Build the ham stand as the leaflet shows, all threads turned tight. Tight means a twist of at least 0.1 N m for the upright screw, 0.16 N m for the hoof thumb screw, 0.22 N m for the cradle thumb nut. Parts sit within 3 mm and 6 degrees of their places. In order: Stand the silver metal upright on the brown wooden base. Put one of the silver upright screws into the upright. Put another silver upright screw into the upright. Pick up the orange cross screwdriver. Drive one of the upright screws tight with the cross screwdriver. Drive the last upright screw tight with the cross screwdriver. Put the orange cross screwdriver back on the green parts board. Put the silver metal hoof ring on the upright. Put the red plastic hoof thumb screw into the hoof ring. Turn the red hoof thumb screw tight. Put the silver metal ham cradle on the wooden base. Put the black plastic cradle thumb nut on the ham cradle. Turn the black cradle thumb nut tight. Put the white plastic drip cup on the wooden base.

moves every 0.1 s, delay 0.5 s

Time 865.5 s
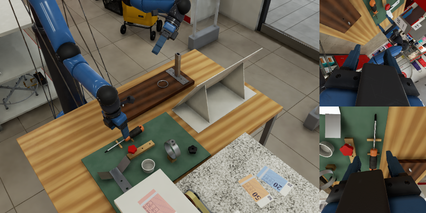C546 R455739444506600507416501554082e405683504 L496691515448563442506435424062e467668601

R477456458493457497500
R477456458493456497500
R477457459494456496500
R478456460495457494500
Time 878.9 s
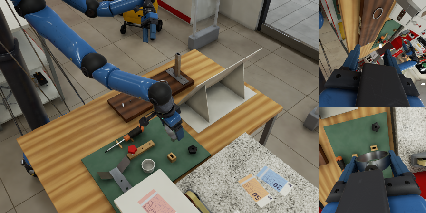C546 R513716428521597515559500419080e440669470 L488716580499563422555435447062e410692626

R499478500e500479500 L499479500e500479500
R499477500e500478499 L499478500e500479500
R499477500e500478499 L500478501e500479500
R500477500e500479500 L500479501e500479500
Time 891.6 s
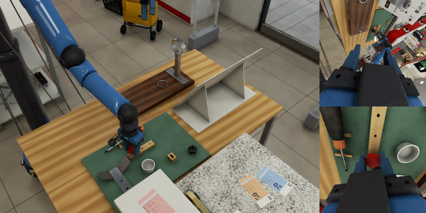C546 R471758433500600500581500441037e416674485 L488684580499563422555435447062e410661626

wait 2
R500491500
R501483502500499500500
R505478513500498500500
R510476526500496500500
R515473537500489500500
R518470545500483500500
R520469549500480500500
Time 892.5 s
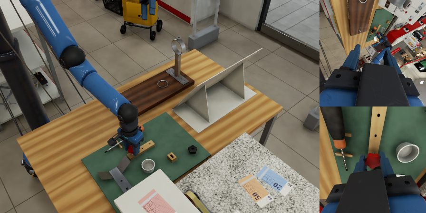C546 R471755433500600500581500442037e415675486 L488684580499563422555435447062e410661626

R521470550501477500500
R521470550501476500500
R521470550500476500500
R521471550500476499500
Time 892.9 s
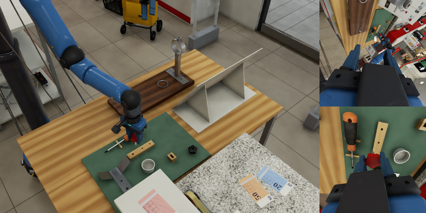C546 R477744445500600499588500452037e413681496 L488684580499563422555435447062e410661626

R522470550499476497500
R523470550498476494500
R523470550498476492500
R522470549498477492500
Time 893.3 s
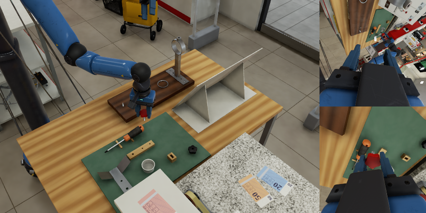C546 R486730467501600499599499485037e416682505 L488684580499563422555435447062e410661626

R522470549497477492500
R523470549497477493500
R522470550498477495500
R522470550498477496500
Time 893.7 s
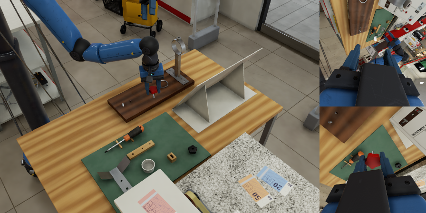C546 R496717490508600497597493522037e419682513 L488684580499563422555435447062e410661626

R521470550497477497500
R521471550497477498500
R520472550498478499500
R519477548498480501500
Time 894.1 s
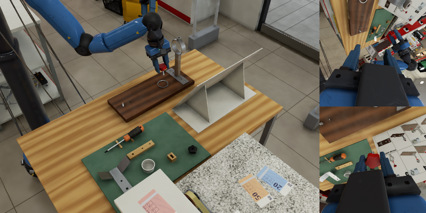C546 R507703512519598497582485555037e425679521 L488684580499563422555435447062e410661626

R517483544498484503500
R513492537499490507500
R510501530498495511500
R506508521498498513500
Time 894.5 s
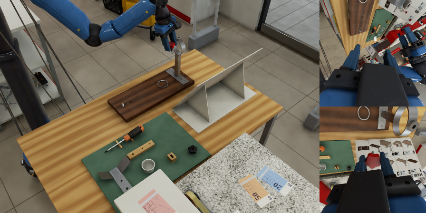C546 R517690534523597501557486581037e435671530 L488684580499563422555435447062e410661626

R502511512498499512500
R499507505499500507500
hold
R499500499500500500500
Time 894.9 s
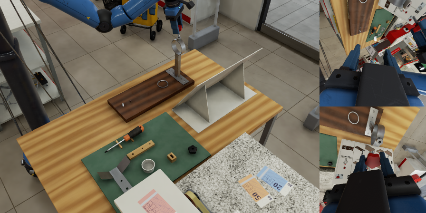C546 R524685552514599502539492592037e446658539 L488684580499563422555435447062e410661626

hold
hold
hold
R499502499
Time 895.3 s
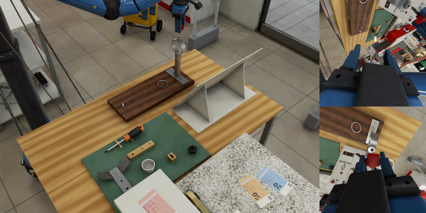C546 R525689557500600500539500592037e450651541 L488684580499563422555435447062e410661626

R498504499500500499500
R498504499
R499504500
R500504500499500500500
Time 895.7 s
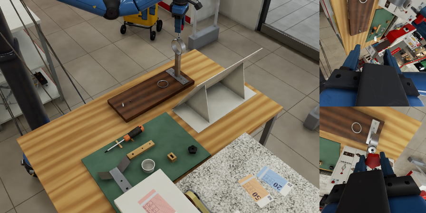C546 R525689557500600500539500592037e450651541 L488684580499563422555435447062e410661626

R500505500
R500505500
R499505500
R499505500
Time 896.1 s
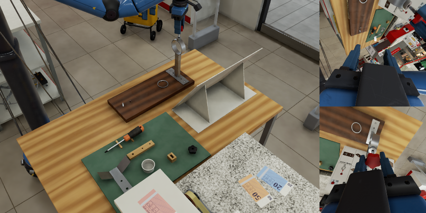C546 R525690557501600500539500592037e449653541 L488684580499563422555435447062e410661626

R500505500
R500505499
R499504500
R499505500
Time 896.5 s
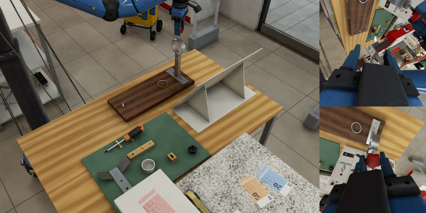C546 R525693557500600499539501592037e449653541 L488684580499563422555435447062e410661626

R500505500
R500504500
R500503500
hold
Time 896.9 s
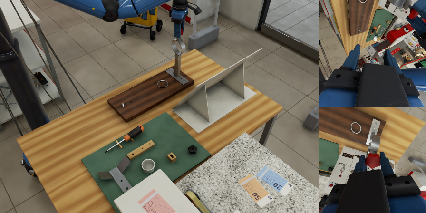C546 R525695557500600499539501592037e448654541 L488684580499563422555435447062e410661626

hold
R500499500
R500498500500504500500
R500498500500523500500
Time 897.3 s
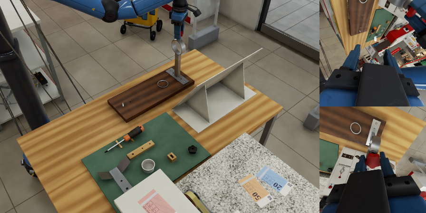C546 R525697557500600499539501592037e448654541 L488684580499563422555435447062e410661626

R500497499500543500500
R499497500500552499500
R499498500500554499500
R500498500500554500500
